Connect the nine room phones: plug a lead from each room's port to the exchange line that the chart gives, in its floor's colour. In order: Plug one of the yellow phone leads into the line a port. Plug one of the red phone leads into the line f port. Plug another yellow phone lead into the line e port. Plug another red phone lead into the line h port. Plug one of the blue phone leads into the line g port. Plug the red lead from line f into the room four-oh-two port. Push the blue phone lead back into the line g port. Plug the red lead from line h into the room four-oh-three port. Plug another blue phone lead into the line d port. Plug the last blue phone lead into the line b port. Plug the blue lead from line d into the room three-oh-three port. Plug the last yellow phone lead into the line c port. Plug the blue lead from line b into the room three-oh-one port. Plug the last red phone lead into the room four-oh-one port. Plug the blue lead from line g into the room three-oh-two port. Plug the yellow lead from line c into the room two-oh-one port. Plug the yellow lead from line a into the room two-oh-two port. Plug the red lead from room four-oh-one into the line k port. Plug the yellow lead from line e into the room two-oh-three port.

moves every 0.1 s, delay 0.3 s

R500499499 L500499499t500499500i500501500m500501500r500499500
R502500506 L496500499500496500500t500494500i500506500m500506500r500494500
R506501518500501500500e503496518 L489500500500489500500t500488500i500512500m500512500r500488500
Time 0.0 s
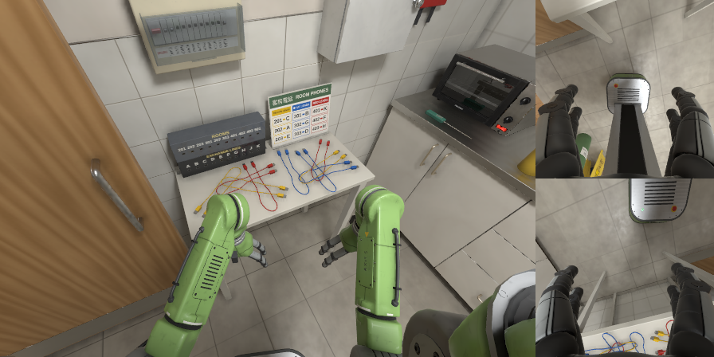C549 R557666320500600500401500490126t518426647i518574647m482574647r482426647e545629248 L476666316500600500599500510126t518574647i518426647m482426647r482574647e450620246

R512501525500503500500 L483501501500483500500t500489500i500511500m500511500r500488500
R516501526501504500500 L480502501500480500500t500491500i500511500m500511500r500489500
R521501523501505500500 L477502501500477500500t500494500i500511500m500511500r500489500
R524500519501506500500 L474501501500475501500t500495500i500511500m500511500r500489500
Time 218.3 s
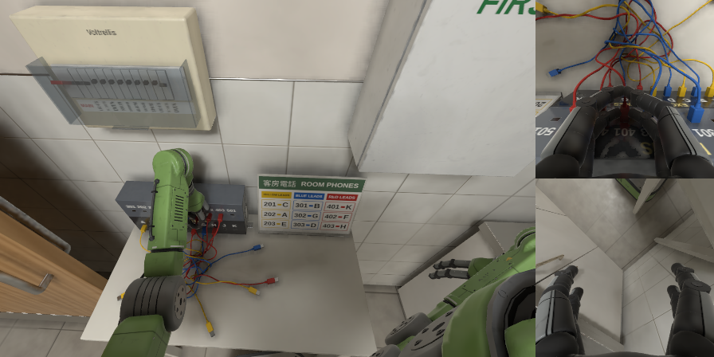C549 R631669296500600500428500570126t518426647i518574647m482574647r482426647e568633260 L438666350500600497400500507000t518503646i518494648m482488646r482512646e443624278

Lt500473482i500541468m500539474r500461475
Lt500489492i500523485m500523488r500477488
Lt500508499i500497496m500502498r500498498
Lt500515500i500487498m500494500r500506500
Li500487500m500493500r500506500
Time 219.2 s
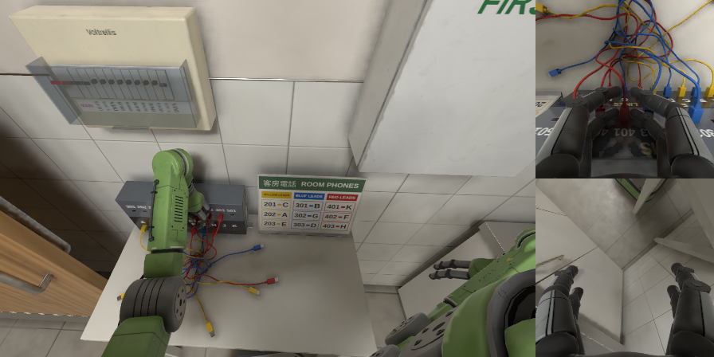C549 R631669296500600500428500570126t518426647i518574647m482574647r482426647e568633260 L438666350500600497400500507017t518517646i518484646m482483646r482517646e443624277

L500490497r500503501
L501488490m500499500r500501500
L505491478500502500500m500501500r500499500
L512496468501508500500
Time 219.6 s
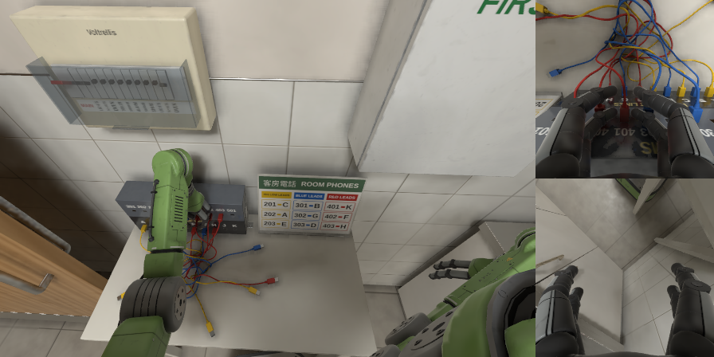C549 R631669296500600500428500570126t518426647i518574647m482574647r482426647e568633260 L438664349500600497400500507021t518519646i518482646m482480647r482520647e443623277

L519499463501517500500
L528503465500525500500
L536506473499532500500
L541514484499535500500
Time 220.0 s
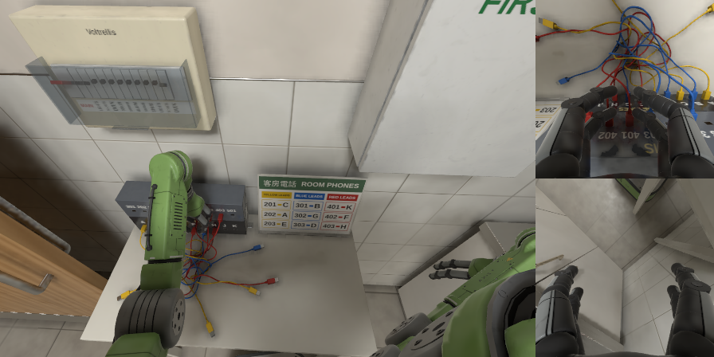C549 R631669296500600500428500570126t518426647i518574647m482574647r482426647e568632259 L442662340500600498401500515021t518519646i518482646m482481647r482519647e445624265

L541524494500534499500
L540530501500531499500
L540532507500529499500
L538531513501524499500
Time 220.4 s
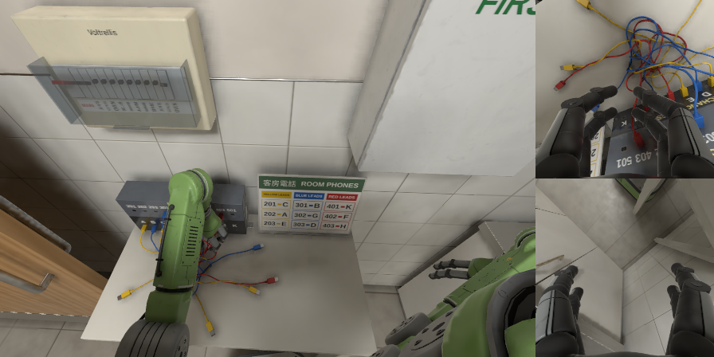C549 R631669296500600500428500570126t518426647i518574647m482574647r482426647e568633260 L458667331498600499419499558021t518519646i518482646m482481647r482519647e449627258

L534530517501517498500
L527527517501510498500
L518525515
L509521511
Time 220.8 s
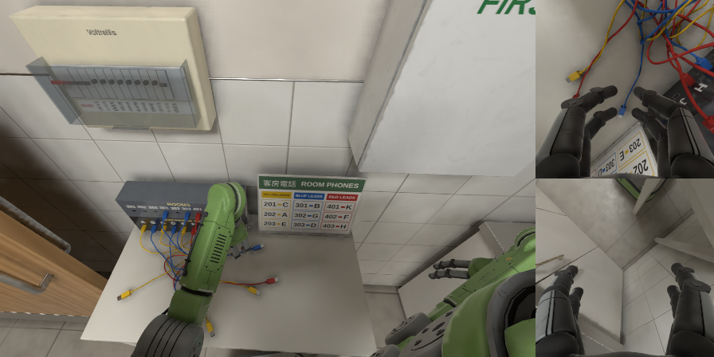C549 R631669296500600500428500570126t518426647i518574647m482574647r482426647e568633260 L475680334498600499448500585021t518519646i518482646m482481647r482519647e454631263

L503516506502500498500
L500510501
hold
hold
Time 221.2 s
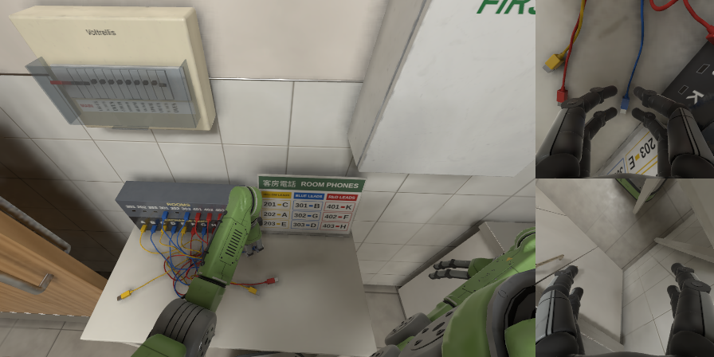C549 R630669296500600500428500570126t518426647i518574647m482574647r482426647e567633259 L482691340499600499453501588021t518519646i518482646m482481647r482519647e457633268

hold
hold
hold
hold
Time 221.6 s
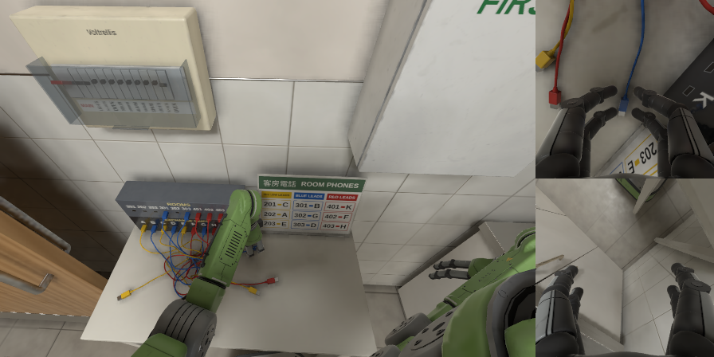C549 R631669296500600500428500570126t518426647i518574647m482574647r482426647e568633260 L482693340500600500453500588021t518519646i518482646m482481647r482519647e457634268

hold
L499506501
L500512502
L500513501
L499511500
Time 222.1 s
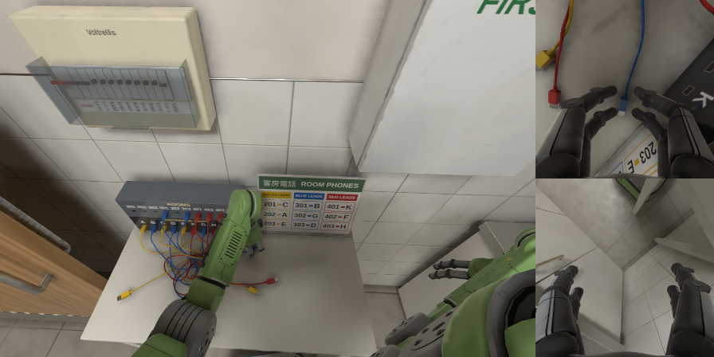C549 R631669296500600500428500570126t518426647i518574647m482574647r482426647e568633260 L482694341500600500453500588021t518519646i518482646m482481647r482519647e457634268

L499509499
L499506499t500498500i500502500m500503500r500497500
Lt500496500i500504500m500506500r500495500
Lr500495500
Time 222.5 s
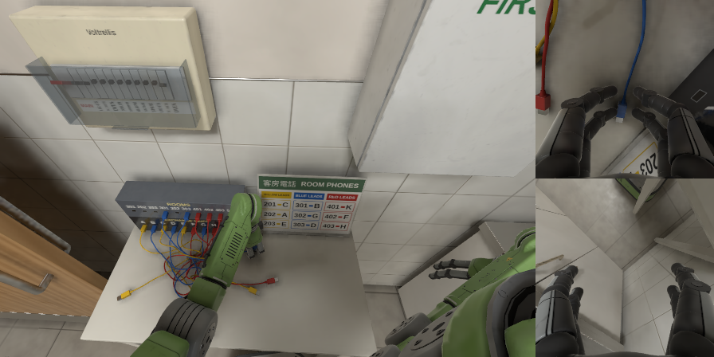C549 R631669296500600500428500570126t518426647i518574647m482574647r482426647e568633260 L482699341500600500453500588021t518519646i518482646m482481647r482519647e457635268

Lt500496501i500504501m500506500r500495500
Lt500496500i500504500m500501499r500499499
Lt500495500i500505500m500501499r500500499
Lt500494500i500506500
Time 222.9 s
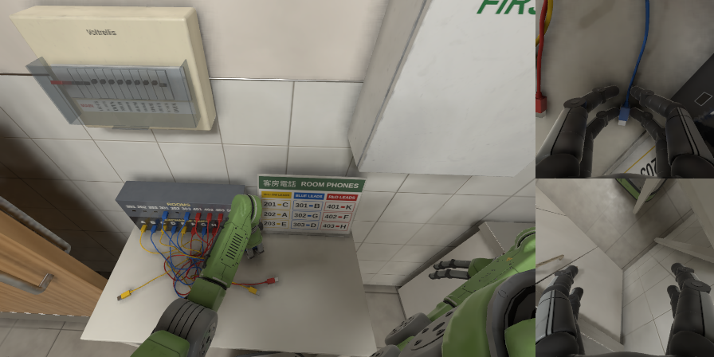C549 R631669296500600500428500570126t518426647i518574647m482574647r482426647e568633260 L482700341500600500453500588012t518514647i518486647m482486648r482515647e457635268

Li500505500
Lt500495500i500505500
Lt500494500i500506500
Lt500494500i500506500
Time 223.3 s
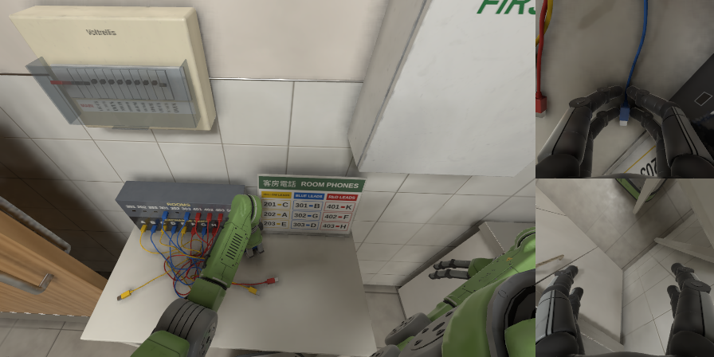C549 R631669296500600500428500570126t518426647i518574647m482574647r482426647e568632260 L482700341500600500453500588000t518508647i518492647m482486647r482515646e457635268

Lt500494499i500507499
Lt500491496i500512494m500511496r500490497
Lt500479488i500529482m500528486r500473487
Lt501470478i500542467m500541473r500460474
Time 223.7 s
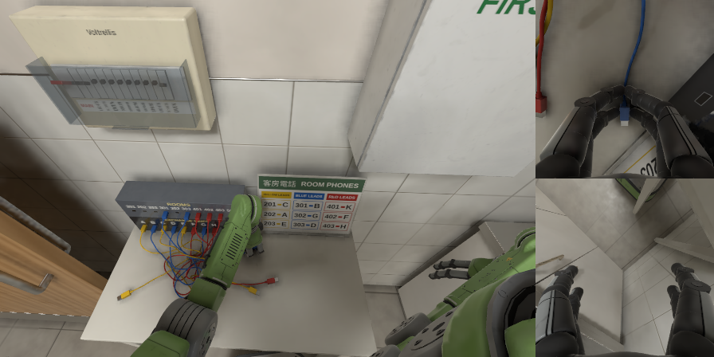C549 R631669296500600500428500570126t518426647i518574647m482574647r482426647e568633260 L482700341500600500453500588000t518505648i518493649m482486647r482515646e457635268

Lt501468476i500545463m500543470r500458471
Lt500469477
hold
Lm500541471
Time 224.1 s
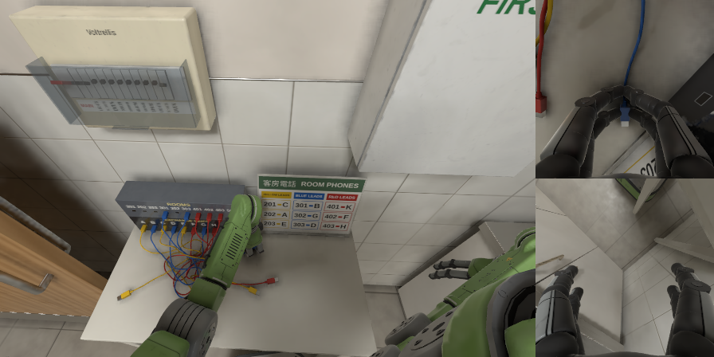C549 R631669296500600500428500570126t518426647i518574647m482574647r482426647e568633260 L482700341500600500453500588000t518502646i518494648m482489646r482513646e457635268

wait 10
L499492499
L499484499500500501500
L498475498
L496469495
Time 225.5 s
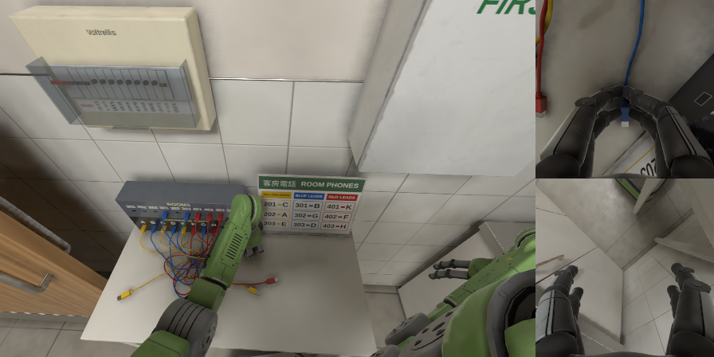C549 R631669296500600500428500570126t518426647i518574647m482574647r482426647e568633260 L482699341500600500453500588000t518502646i518494648m482489646r482513646e457635268

L485465486499499501500
L474465477499497501500
L464466474499492500500
L459468476499487501500
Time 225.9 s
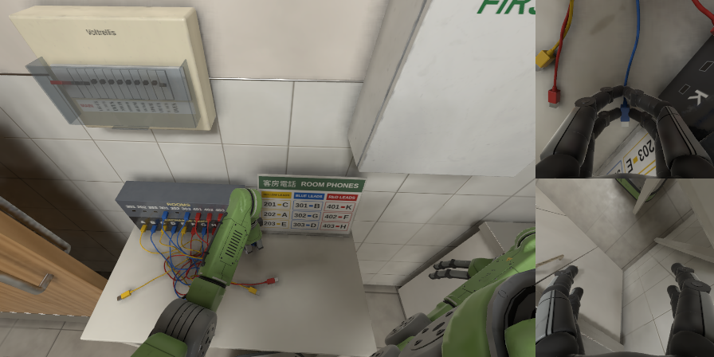C549 R630669296500600500428500570126t518426647i518574647m482574647r482426647e568632260 L481688340499600500453499588000t518502646i518494648m482489646r482513646e456633266

L456468480498482501500
Re500501500 L455470483498478501500e489482487
L453474487498475501500
L451480491498473501500
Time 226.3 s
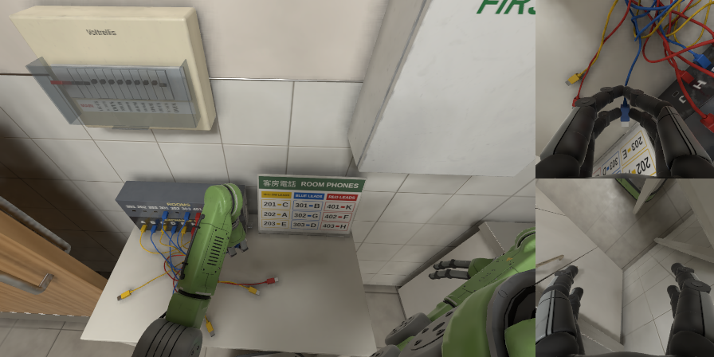C549 R631669296500600500428500570126t518426647i518574647m482574647r482426647e568632260 L466674330499600500441499581000t518502646i518494648m482489646r482513646e450630257

L449488496498471501500
L447494501498470501500
L448497511499472501500t501475483i500539472m500535478r500464479
L452498521499475501500t501482488i500530480m500527485r500472486
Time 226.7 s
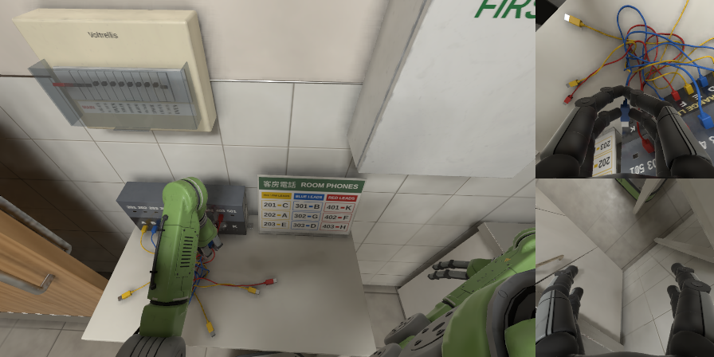C549 R631670296500600500428500570126t518426647i518574647m482574647r482426647e568634260 L446664326499600498415500553000t518502646i518494648m482489646r482513646e445625254

L462499530499481501500t500488493i500521488m500519492r500481492
L473499534499487501500t500495497i500510495m500509497r500491497
L484502532500493501500t500498498i500505497m500505498r500495498
L491506525t500498498m500505498r500495498
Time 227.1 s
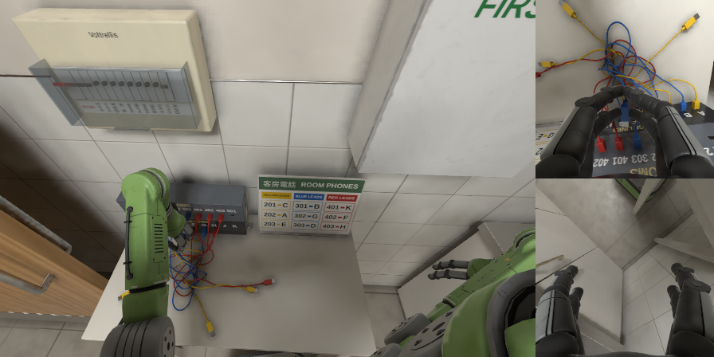C549 R631670296500600500428500570126t518426647i518574647m482574647r482426647e568634260 L425663333500600496401501516000t518503646i518494648m482489646r482513646e440623266

L496509514t500498498i500505497m500506498r500494498
L499508505500500501500
L500505500
hold
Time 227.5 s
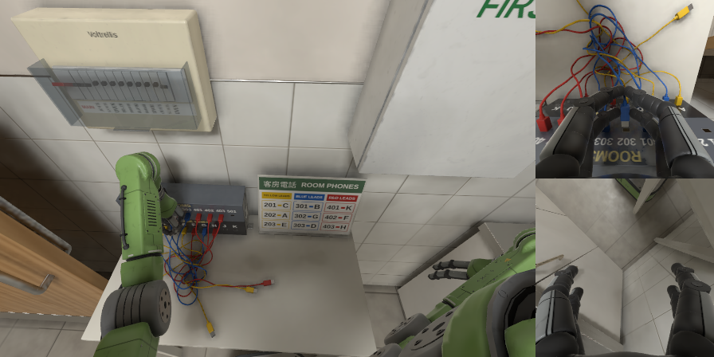C549 R631670296500600500428500570126t518426647i518574647m482574647r482426647e568634259 L419665345500600494400501508000t518505646i518493647m482487647r482515646e436623276

hold
Li500504498
hold
hold
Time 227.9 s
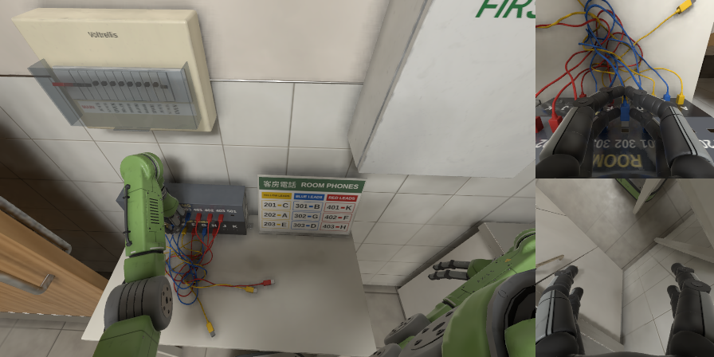C549 R631670296500600500428500570126t518426647i518574647m482574647r482426647e568634260 L419667346500600494400500508000t518506646i518493647m482487647r482514646e436624277

hold
Lt500498498
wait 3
L499499502499500500500
L499499504498500500500
L499498505498500500500
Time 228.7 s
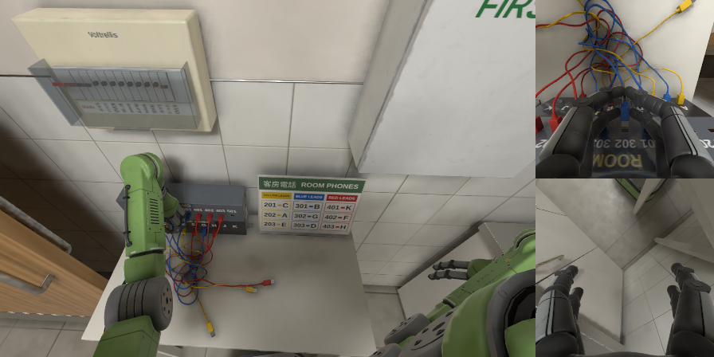C549 R631670296500600500428500570126t518426647i518574647m482574647r482426647e568634260 L419667346500600494400500508000t518506645i518493646m482487647r482514646e437624276

L500499505
L500499504e500494505
L500499503500500500500e500494504
hold
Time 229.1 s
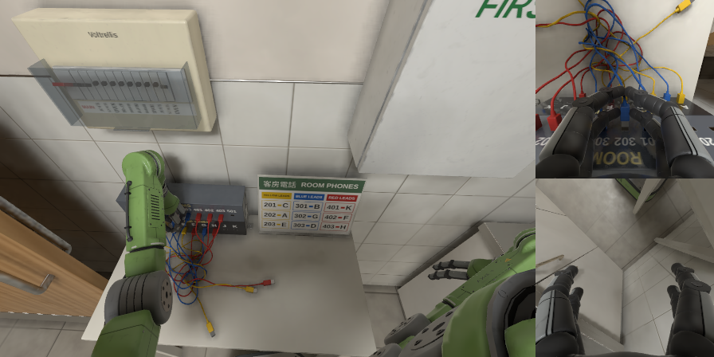C549 R631670296500600500428500570126t518426647i518574647m482574647r482426647e568634260 L419667348500600492400500508000t518506645i518493646m482487647r482514646e436622280

L499499500
hold
L499500500
hold
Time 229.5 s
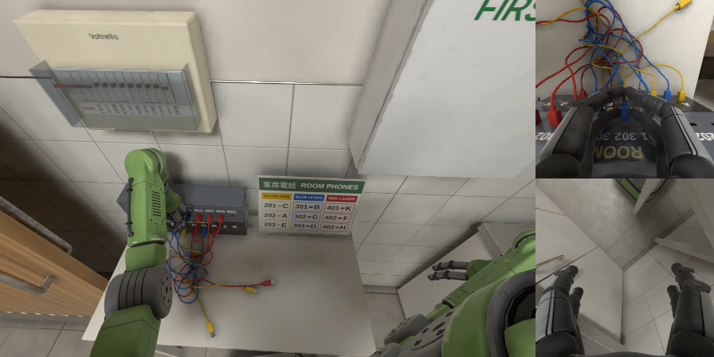C549 R631670296500600500428500570126t518426647i518574647m482574647r482426647e568634260 L419668349500600491400500508000t518506645i518493646m482487647r482514646e436621281

Lt500498499
hold
hold
L499500498506500500500
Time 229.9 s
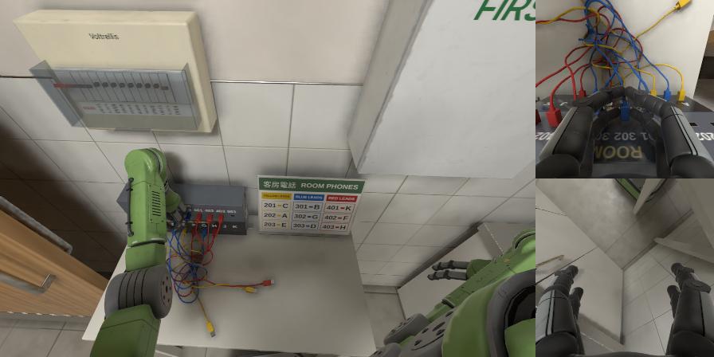C549 R631670296500600500428500570126t518426647i518574647m482574647r482426647e568634260 L419668349499600491400500508000t518506645i518493646m482487647r482514646e436621281

L499501498510500499500
L499501497507500499500
L499499498503500500500
L500500499
L500500500
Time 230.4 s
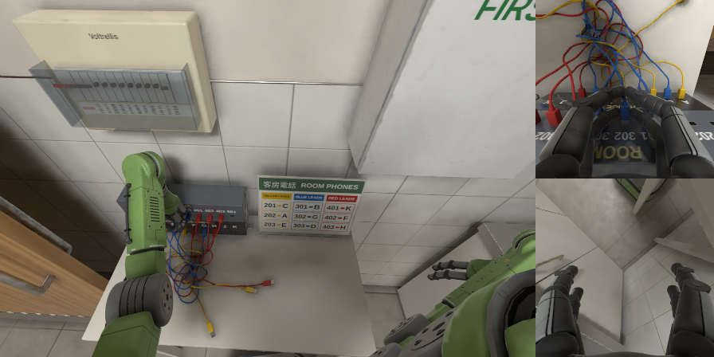C549 R631670296500600500428500570126t518426647i518574647m482574647r482426647e568634260 L419668349500600500400500508000t518506645i518493646m482487647r482514646e436626276

hold
hold
hold
hold
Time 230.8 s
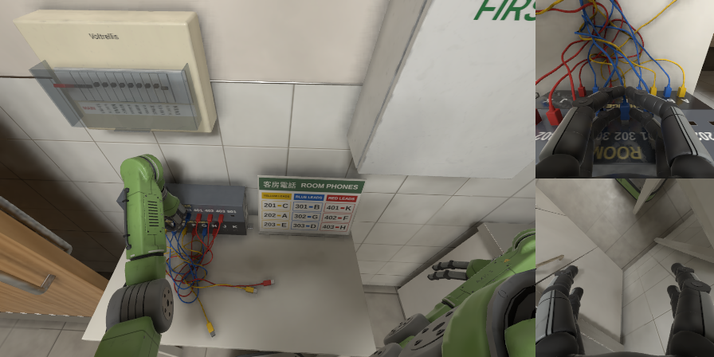C549 R631670296500600500428500570126t518426647i518574647m482574647r482426647e568634260 L419668349500600501400500508000t518506645i518493646m482487647r482514646e436626276

hold
L499500499504500499500
L499501498507500499500
L499500498506500500500t500492497i500511495m500514494r500487495
Lt500480490i500528483m500530484r500471485
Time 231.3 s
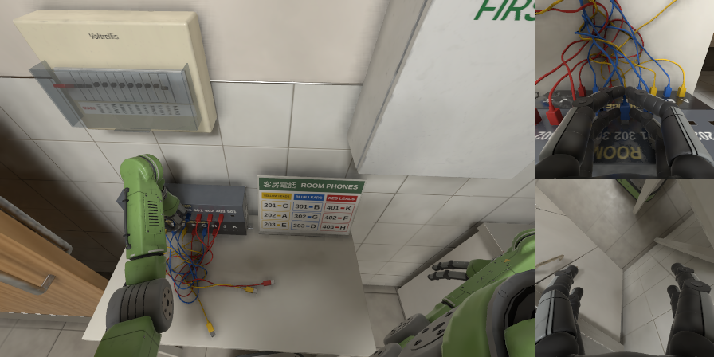C549 R631670296500600500428500570126t518426647i518574647m482574647r482426647e568634260 L419668349501600503400500508000t518506645i518493646m482487647r482514646e436627275

Lt500470481i500540469m500542471r500458472
Lt500470480i500541467m500542469r500458470
Li500542468r500458471
Lt500471481i500542467m500542470
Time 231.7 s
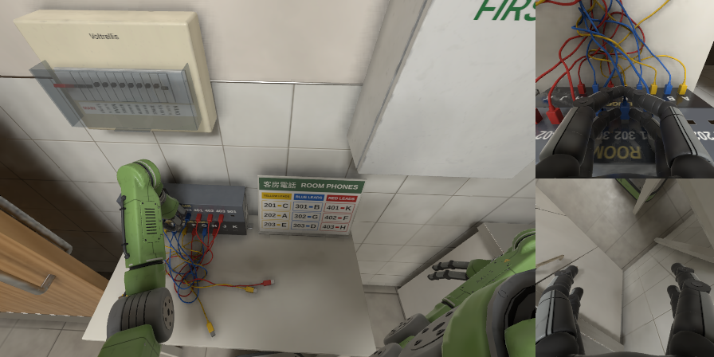C549 R631670296500600500428500570126t518426647i518574647m482574647r482426647e568634260 L419669349501600508400500508000t518503645i518494646m482489646r482513646e437629273

Li500543467
L500499501
L500499503t501471480
L500498505i500544466
L500498506t500470480i500545466
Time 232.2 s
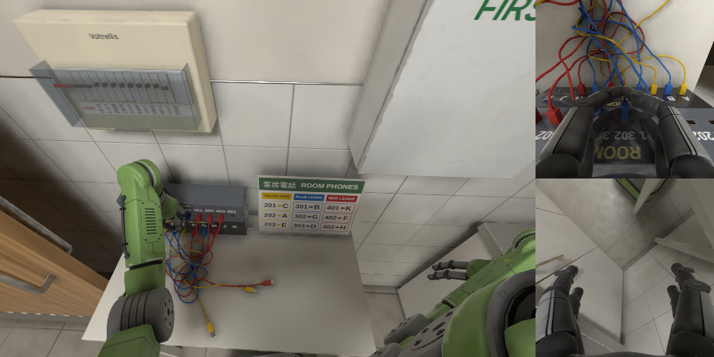C549 R631670296500600500428500570126t518426647i518574647m482574647r482426647e568634260 L419669349501600508400500507000t518502645i518494646m482489646r482513646e437629273

L500499506
L500499507
L500498508
L500499509
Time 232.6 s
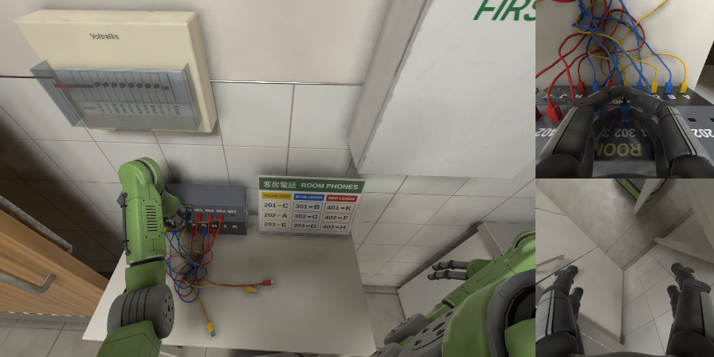C549 R631670296500600500428500570126t518426647i518574647m482574647r482426647e568634260 L419669351501600508400500507000t518502645i518493647m482489646r482513646e437628275

L500499508
L500499507
L500499506
L499499503
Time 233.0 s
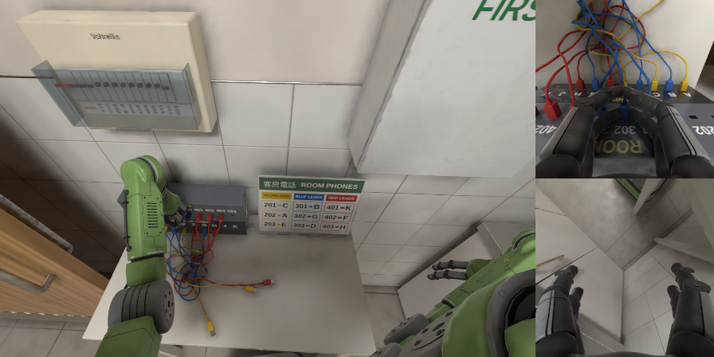C549 R631670296500600500428500570126t518426647i518574647m482574647r482426647e568634261 L419669353501600508400500507000t518502645i518493647m482489646r482513646e436628277

L499499501
L500499500
L500499499
L500499499
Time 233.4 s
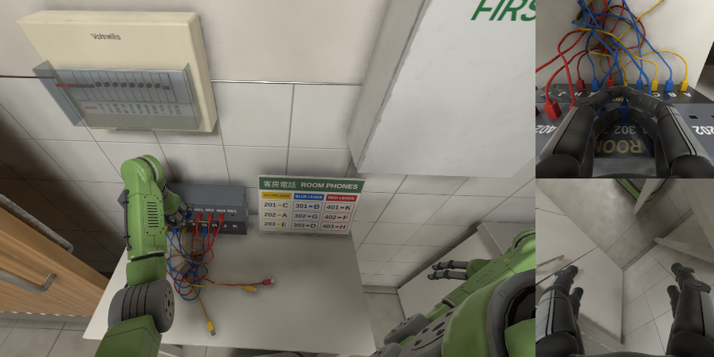C549 R631670296500600500428500570126t518426647i518574647m482574647r482426647e568634261 L419669353501600508400500507000t518502645i518493647m482489646r482513646e437628277

L500499499
hold
hold
Lt501474483i500541470m500538474r500462475
Lt501490493i500523486m500523488r500477489
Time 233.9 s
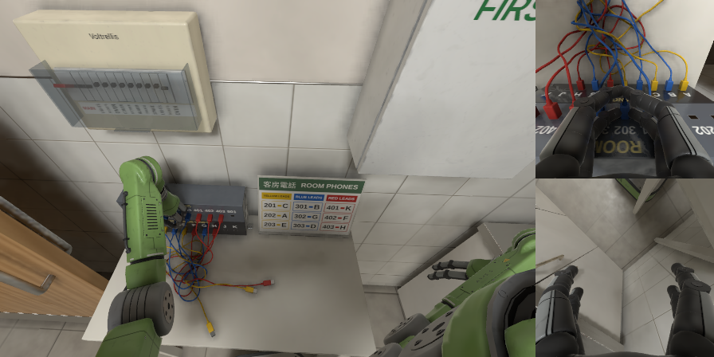C549 R631670296500600500428500570126t518426647i518574647m482574647r482426647e568634260 L419669352501600508400500508000t518502645i518493647m482489646r482513646e437628275

Lt500509500i500498497m500501498r500498498
Lt500516501i500489499m500493500r500506500
Li500486500m500493500r500506500
Li500489502m500493501r500505501
Li500496501m500497501r500502501
hold
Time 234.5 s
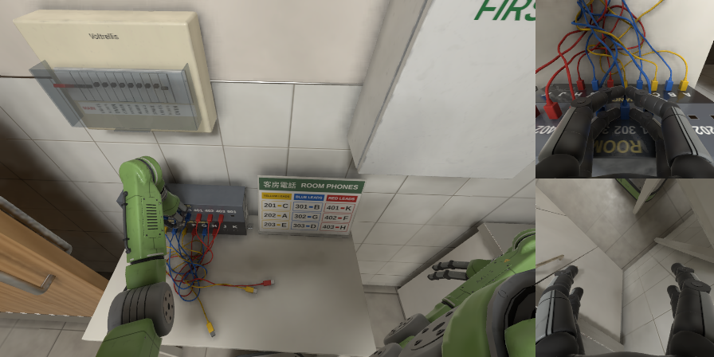C549 R631670296500600500428500570126t518426647i518574647m482574647r482426647e568634260 L420668352501600508400500508014t518516646i518485646m482484646r482517646e437628275

L500496498
L500490497499500500500m500497500
L501488489m500499500
L505492477499501500500r500499500
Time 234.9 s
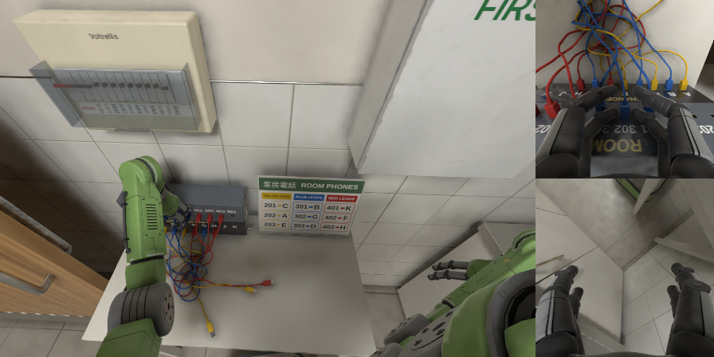C549 R631670296500600500428500570126t518426647i518574647m482574647r482426647e568634260 L420668352501600508400500507021t518518646i518481647m482482647r482519647e437628275

L511497465499505500500m500501500
L517501457499510500500
L523508455498517500500
L528517459498522500500
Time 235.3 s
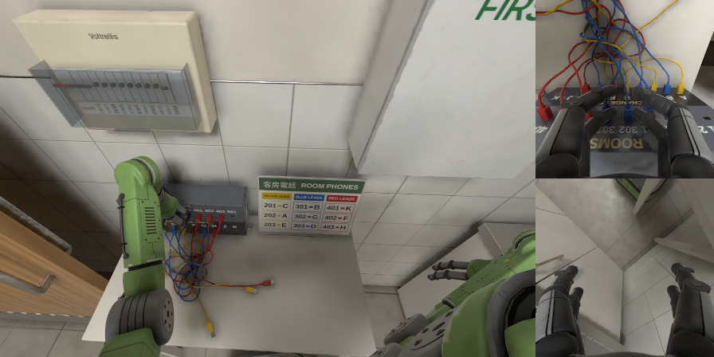C549 R631670296500600500428500570126t518426647i518574647m482574647r482426647e568634259 L422664343500600507401500510021t518518646i518481647m482481647r482519647e439628267

L532524464498527500500
L535525469498530500500
L537526474498531500500
L539529479499530500500
